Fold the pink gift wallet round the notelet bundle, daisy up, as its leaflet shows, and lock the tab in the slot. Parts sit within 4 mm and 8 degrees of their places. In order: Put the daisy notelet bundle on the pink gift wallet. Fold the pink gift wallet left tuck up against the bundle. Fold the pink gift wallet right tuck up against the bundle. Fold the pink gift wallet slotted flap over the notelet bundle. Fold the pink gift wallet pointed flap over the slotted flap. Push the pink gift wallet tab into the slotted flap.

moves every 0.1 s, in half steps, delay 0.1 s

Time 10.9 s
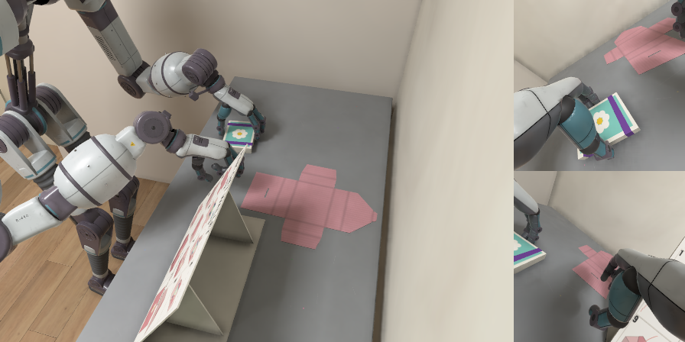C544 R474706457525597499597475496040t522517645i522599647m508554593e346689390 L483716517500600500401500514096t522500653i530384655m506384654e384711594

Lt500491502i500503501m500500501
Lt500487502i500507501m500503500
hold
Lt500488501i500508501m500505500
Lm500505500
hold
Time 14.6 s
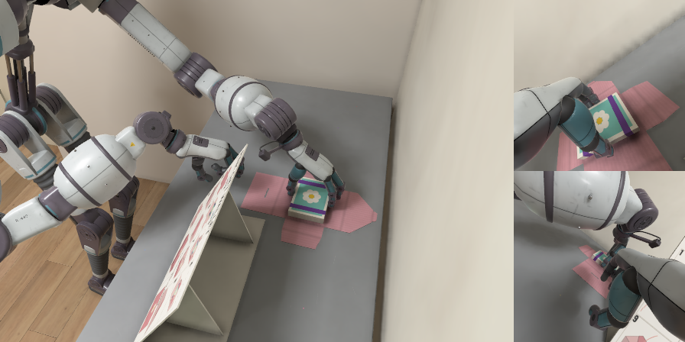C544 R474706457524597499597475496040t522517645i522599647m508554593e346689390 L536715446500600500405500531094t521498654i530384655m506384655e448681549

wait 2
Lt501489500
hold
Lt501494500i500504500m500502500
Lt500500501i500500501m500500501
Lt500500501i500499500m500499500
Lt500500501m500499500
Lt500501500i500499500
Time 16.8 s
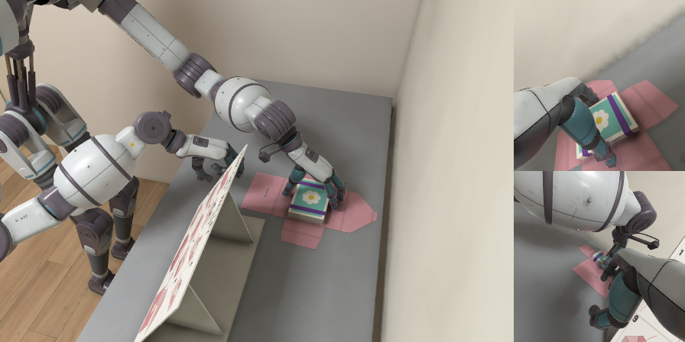C544 R474706457525597499597475496040t522517645i522599647m508554593e346689390 L535716445500600500405500531119t521512652i530373654m506372655e447682549

L500508500
hold
hold
hold
L502506512
L502506526
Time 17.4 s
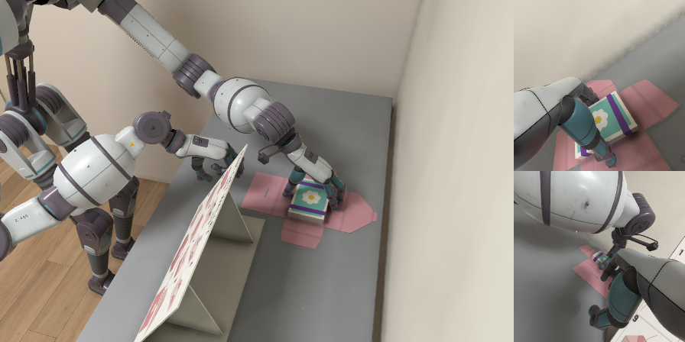C544 R473706457525597499597475496040t522517645i522599647m508554593e346689390 L535717445501600500405501531119t521512652i530373654m506372655e447682549

L501506545m499500500
L496506556m499501500
L491504565m499502500
L484504565m499503500e488512560
L472504559e486514559
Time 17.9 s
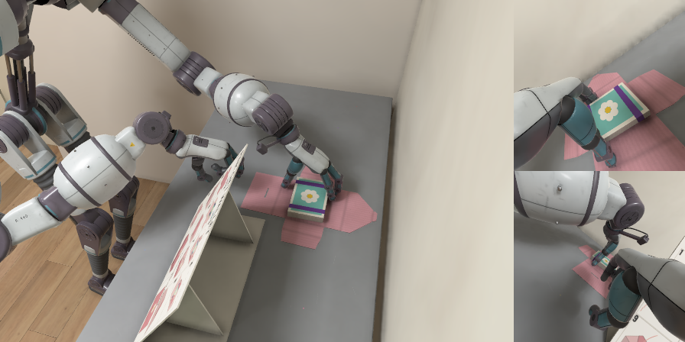C544 R474706457525597499597475496040t522517645i522599647m508554593e346689390 L534717456501600500405501531119t521512653i530372654m506370654e445685559

L460504553e479518556
L452504547e475520551
L451504541m500503501e475518547
L458504533
L471502522m500503501
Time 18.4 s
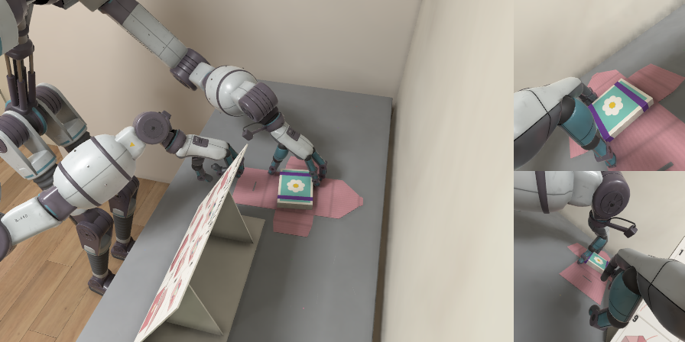C544 R474706457525597499597475496040t522517645i522599647m508554593e346689390 L524717469501600500405501531119t521512652i530372654m506371654e439690574

L487494509m500504501
L500484500
L504458495m500501500
L503442496m500499500
L499456498m500498500
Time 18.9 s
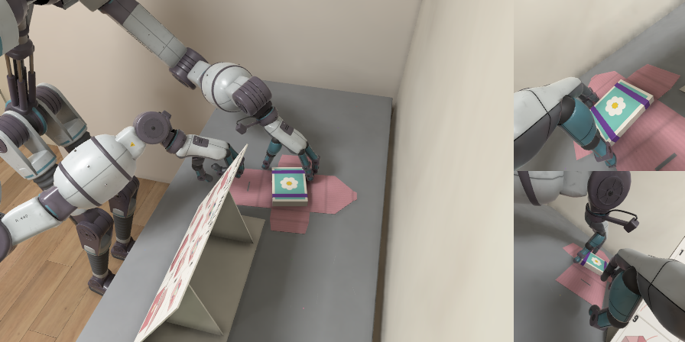C544 R474706457525597499597475496040t522517645i522599647m508554593e346689390 L521713472500600500405500531118t521512653i530373654m506374655e439690576

hold
hold
L503500501
hold
hold
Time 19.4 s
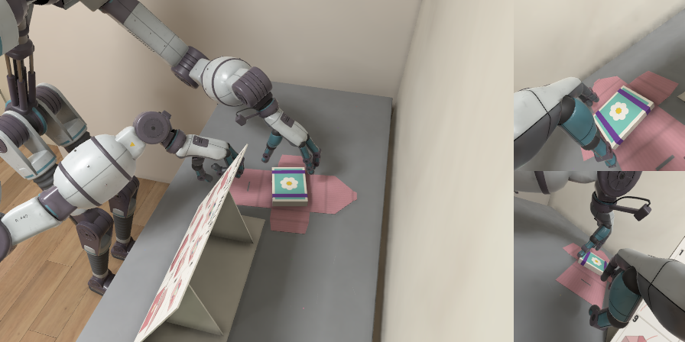C544 R474706457525597499597475496040t522517645i522599647m508554593e346689390 L521708472500600500405500531119t521512653i530373654m506373655e440689575

L499500485500486500500
L499500469500474500500
L498504458500468500500
L499506460501470497500
L499514469501474497500
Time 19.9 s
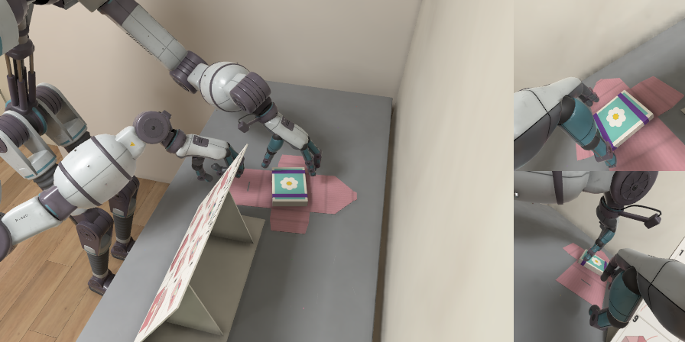C544 R474706457525597499597475496040t522517645i522599647m508554593e346689390 L521708467499600499401499516119t521512652i530373654m506373655e440690566

L500522478502480499500e496502466
L499530489
L499530494
L500526500
L498516501
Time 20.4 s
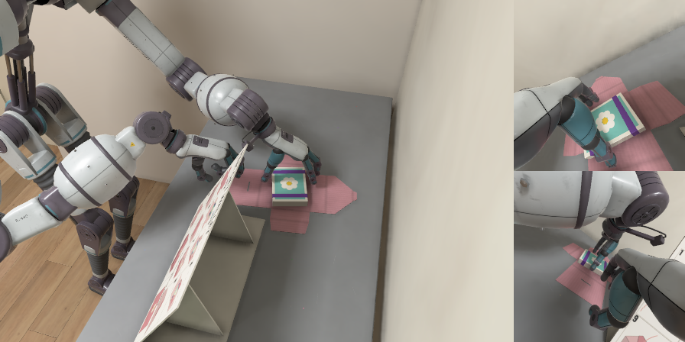C544 R474706457525597499597475496040t522517645i522599647m508554593e346689390 L521714461500600500400500502119t521512652i530373654m506373655e438691558

L498508501
L500502500
hold
hold
Lt500495501i500505501m500503500
Lt500491501i500508501m500506500
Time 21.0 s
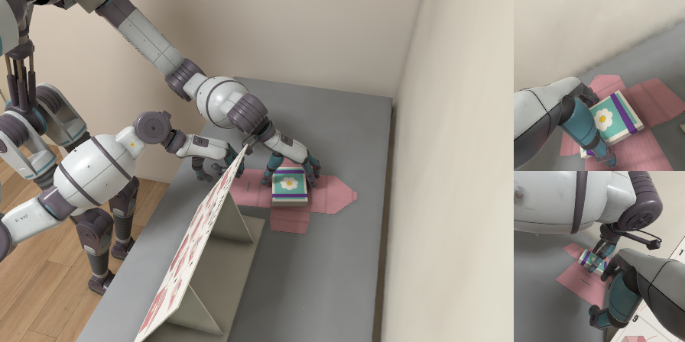C544 R474706457525597499597475496040t522517645i522599647m508554593e346689390 L521716461500600500400500502119t521512652i530373654m506373655e437692559

Lt500489501i500510500m500509500
Lt500489500i500510500m500510500
Lt500492499i500508499m500511499
Lt499500500i500499500m500499500
Lt500495501i500501501m500497500
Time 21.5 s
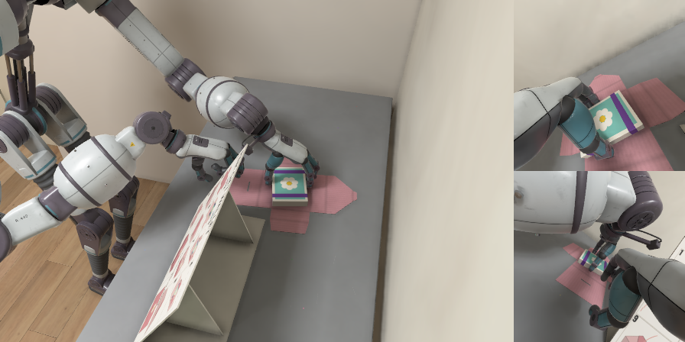C544 R474706457525597499597475496040t522517645i522599647m508554593e346689390 L521716462500600500400500502095t522500653i530385655m506385655e437692559

Lt500488502i500505501m500499500
Lm500502500
Lt500488501i499510501m500505500
hold
hold
L500494500
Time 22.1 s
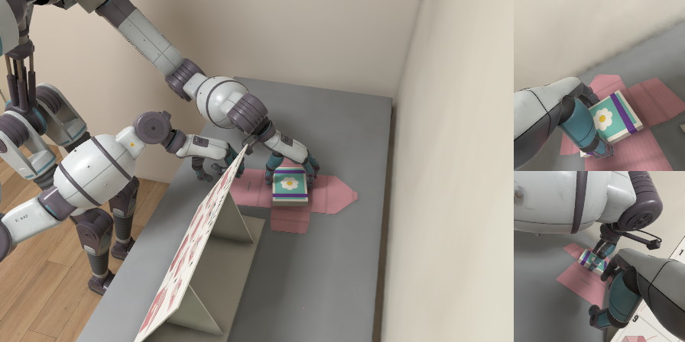C544 R474706457525597499597475496040t522517645i522599647m508554593e346689390 L521716461500600500400500502094t521498654i530384655m506383655e437692559

L502490499
L507490496500506500500
L510494493500514500500
L511500492500516500500
L511504492498514501500
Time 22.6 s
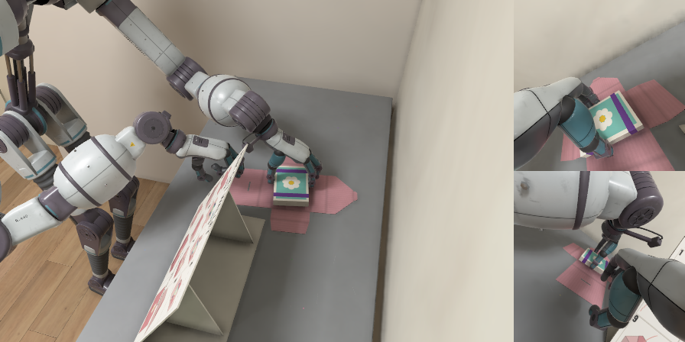C544 R474706457525597499597475496040t522517645i522599647m508554593e346689390 L522714460500600501400500509094t521498654i530384655m506384655e439691559

L508506494498510501500
L502506499
L500504500
hold
hold
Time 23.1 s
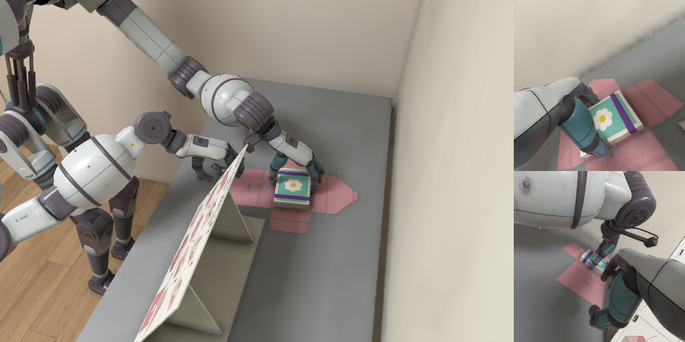C544 R474706457525597499597475496040t522517645i522599647m508554593e346689390 L524716460500600500401500514094t521498654i530384655m506384655e440690560

Lt500491500i500507500m500503500
Lt500497500i500502500m500501500
Lt500500501i500499500m500499500
Lt500500501
Lt500500501i500499500m500499500
Lt500501500i500499500m500499500
Lt500503499i500497500m500497500
Lt500508499i500495501m500492500
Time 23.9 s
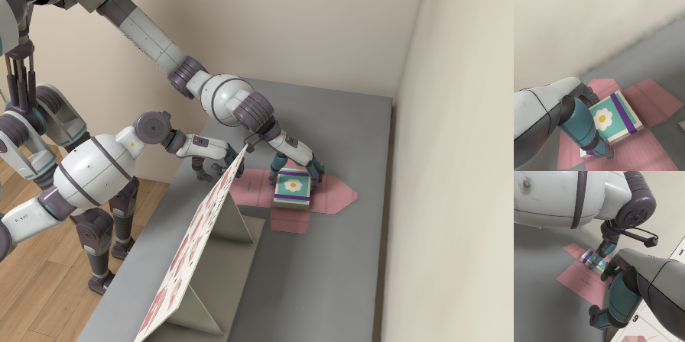C544 R474706457525597499597475496040t522517645i522599647m508554593e346689390 L524716460500600500401500514098t521500654i530382655m506382655e440690560

Lt501509499i500492500m500492500
Lt501507499m500494500
hold
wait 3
L500498500
L500490500
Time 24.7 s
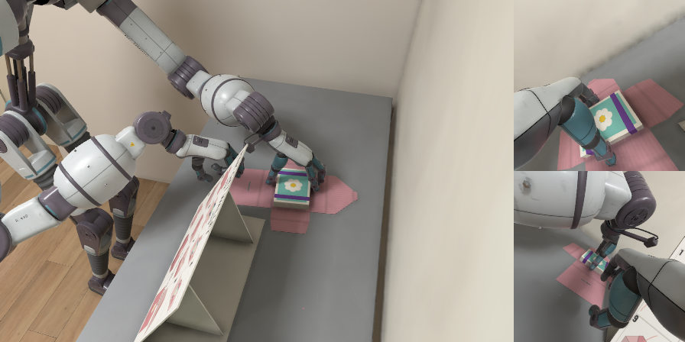C544 R474706457525597499597475496040t522517645i522599647m508554593e346689390 L524716460500600500401500514116t522510653i530375655m506373655e440690560

L500482500
L500468500
L500458500e515486499
L500468500
hold
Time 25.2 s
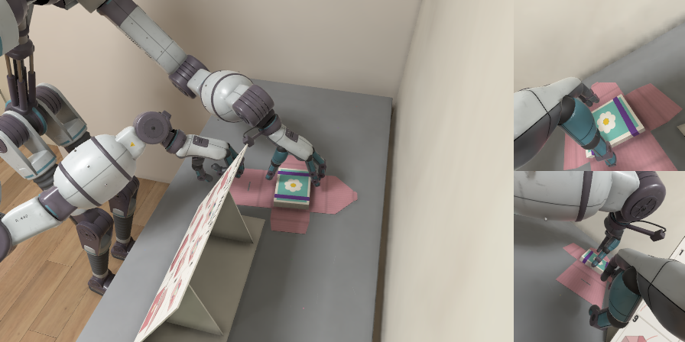C544 R474706457525597499597475496040t522517645i522599647m508554593e346689390 L524709460500600500401500514116t522511653i530375655m506373655e441688559

hold
hold
hold
Lt500501500i499498499m500508500
Lt500502500i496497499m500535493
Lt500502499i494496498m502563467
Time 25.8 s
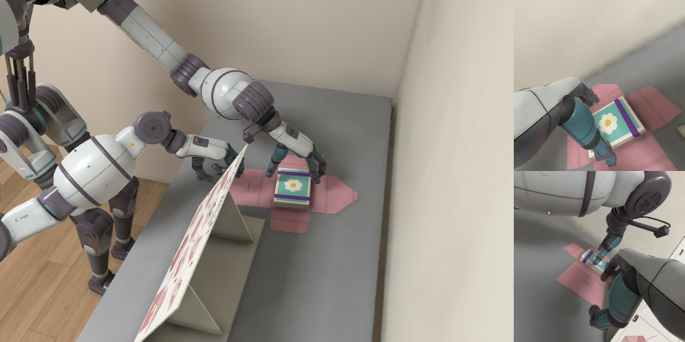C544 R474706457525597499597475496040t522517645i522599647m508554593e346689390 L524708460500600500401500514116t522511653i530375655m506375655e442688559

Lt500502499i494495497m503558447
Li497496498m498533451
Li497491497m500513471
Lt500501500i498493498
Li498495498m501501496
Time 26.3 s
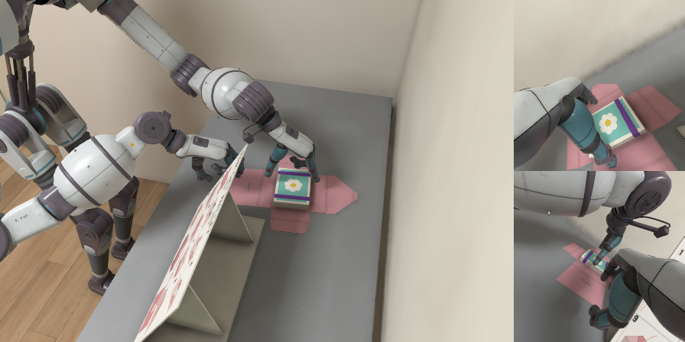C544 R474706457525597499597475496040t522517645i522599647m508554593e346689390 L524708460500600500401500514082t522513652i524376655m508445597e442688559

hold
R503500501 L502498499499502498500t500493501i499501500
R519500501501498502500 L509490500499514498500t500489501i500504501
R538500503500496504500 L516482501498528496500t500488501i500507502
R547500505500496504500 L522478504498536496500t500489500i500509501
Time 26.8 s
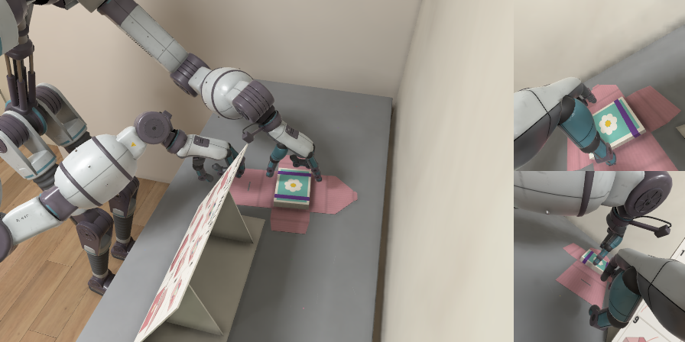C544 R475706457524597499597476496040t522517645i522599647m508554593e347689390 L524707459501600500402501518078t522507653i522373653m509446593e443687560

R547502505500496504500 L523480506498536496500t500489500i500510500
R543502505500496504500 L522482507498536496500t499489500i499510500
R539500502 L520484508496536497500t500491500i500510500
R538500503501498502500 L518488509497536499500t500492496i500511500
R538502503500496504500 L519490510497536499500t500495495i500511494
